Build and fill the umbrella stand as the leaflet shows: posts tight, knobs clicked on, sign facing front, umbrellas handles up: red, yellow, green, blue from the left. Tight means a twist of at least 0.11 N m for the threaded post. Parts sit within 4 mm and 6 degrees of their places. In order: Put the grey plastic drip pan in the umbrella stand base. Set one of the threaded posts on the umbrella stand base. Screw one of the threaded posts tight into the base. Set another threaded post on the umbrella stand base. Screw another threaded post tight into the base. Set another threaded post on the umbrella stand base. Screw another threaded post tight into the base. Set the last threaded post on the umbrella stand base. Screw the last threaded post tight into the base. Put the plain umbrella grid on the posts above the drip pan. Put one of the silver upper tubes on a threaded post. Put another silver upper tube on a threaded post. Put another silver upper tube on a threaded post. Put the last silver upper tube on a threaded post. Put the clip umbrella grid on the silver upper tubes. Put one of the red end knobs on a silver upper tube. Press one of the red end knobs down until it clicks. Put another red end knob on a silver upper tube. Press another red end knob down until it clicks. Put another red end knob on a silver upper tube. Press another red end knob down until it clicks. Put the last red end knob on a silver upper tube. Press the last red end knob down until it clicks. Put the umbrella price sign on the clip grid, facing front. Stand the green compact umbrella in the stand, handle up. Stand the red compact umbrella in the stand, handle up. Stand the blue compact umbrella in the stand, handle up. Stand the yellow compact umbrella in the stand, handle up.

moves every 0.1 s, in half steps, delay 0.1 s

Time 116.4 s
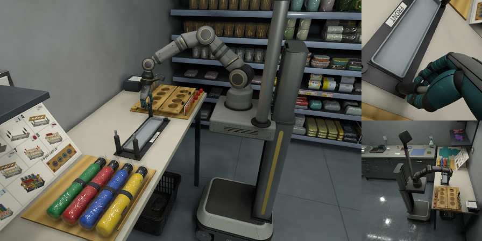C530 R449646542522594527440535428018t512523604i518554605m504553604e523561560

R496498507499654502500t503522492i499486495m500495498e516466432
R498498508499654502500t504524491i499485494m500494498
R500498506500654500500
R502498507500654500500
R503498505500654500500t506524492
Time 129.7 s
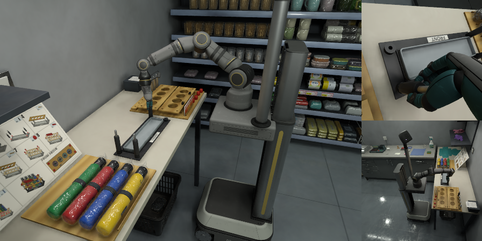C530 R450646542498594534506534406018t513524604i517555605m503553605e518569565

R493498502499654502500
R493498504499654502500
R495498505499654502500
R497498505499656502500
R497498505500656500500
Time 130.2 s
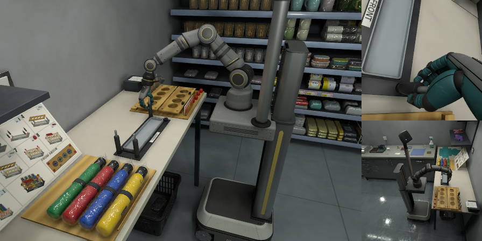C530 R449646542529594518420535451018t512523604i519554605m503553605e524559558

R498498506500654500500
R500498506500654500500
R503498505500654500500t504522492i498489496e499492434
R503498505500654500500
R503500503500654500500
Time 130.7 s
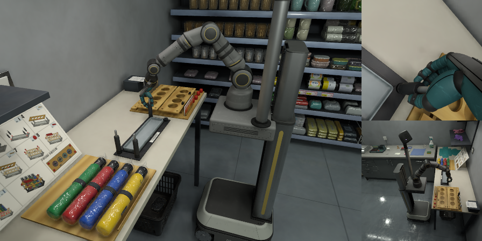C530 R449646543530594482419535548018t511523604i518554605m503554605e526554543

R505500503502654501500
R506500502502656499500
R506500500501656498500t505522492i500487496
R506500500501656498500
R507500498500654500500t507523491i499487495m501490496
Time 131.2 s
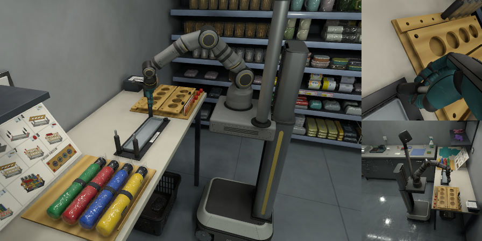C530 R450646543497594466505534594018t510524604i518554605m503554605e523557533

R505500495501646498500
R505500495499606498500t511522492i498488496
R503500497499560498500t513522492
Rt517522492m500487495
hold
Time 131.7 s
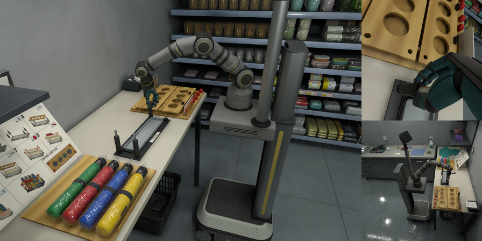C530 R450646543474594478569534564016t504526603i518553605m504556606e518562529

Rt518521492
hold
Rt510511498i499494498m500494498
Rt499500500i500499500m501500500
Rt500499500i500501500m500501500
Rt501498500i500502500m500502500
Rt502498500i500502500m500502500
R500500500498500499500t501497500i499502500m500503500
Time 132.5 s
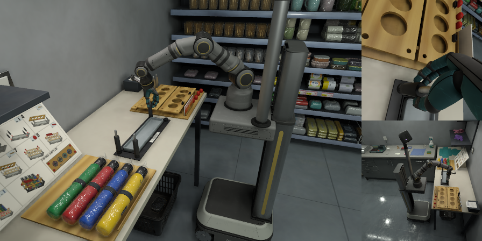C530 R450646543474594478571534562020t503524603i519555605m504557606e517563529

Rt504493501i499507500m500507500
Rt506494501i499508500m500505500
R502498501t506495501i499507500
Rt505498500i499501500
R502482501t503499500i500499500m499500499
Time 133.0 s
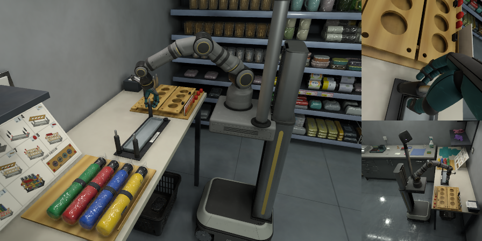C530 R450646543474594478571534562034t510517604i518564605m504563606e517563530

R501454502
R497430510502492501500
R494424523504480501500
R490436537506466502500
R489458549508456500500
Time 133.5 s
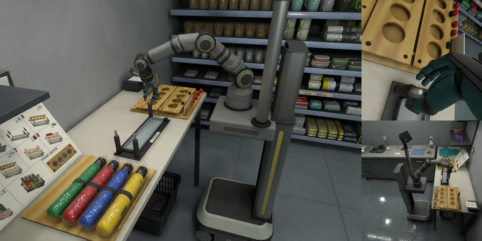C530 R449636544475594477567534566034t512516604i518563605m503563605e520560530

R484478562512442501500
R479490579516428502500
R474496597519410505500
R471496610521396506500
R471498618523388506500
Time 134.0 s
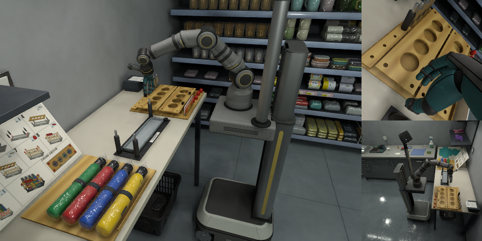C530 R446632559485596476527527592034t512516604i518563605m503563605e522557534

R469498622524384504500
R469498622526382505500
R469498622525380507500
R469498622525382507500
R469500622523382506500
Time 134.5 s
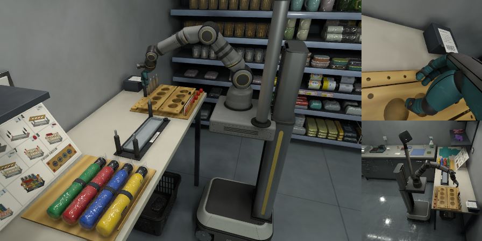C530 R440632583499599485449512585034t512516604i518563605m503563605e525554544

R471498616523392506500
R476496605521404508500
R483494580514428508500
R491496549
R496496524503480505500
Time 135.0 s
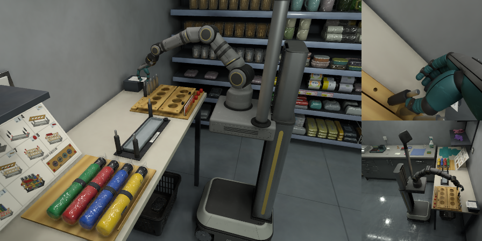C530 R435632604502600500406502535034t512516604i518563605m503563605e528560566

R498498508
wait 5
R500500500
R501500498
hold
hold
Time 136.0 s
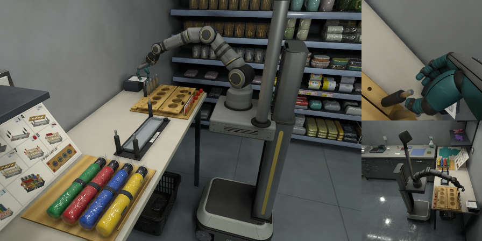C530 R434632605500600500405500530034t512516604i518563605m503563605e529562570

hold
R501520502
R501540502500502500500
R501558502
R501564502
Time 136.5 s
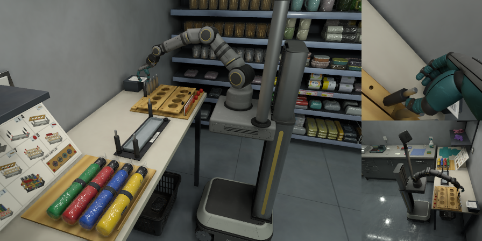C530 R434636605500600500405500531034t512516604i518563605m503563605e528562570

R501560502
R501554502
R500536500
hold
R500506500
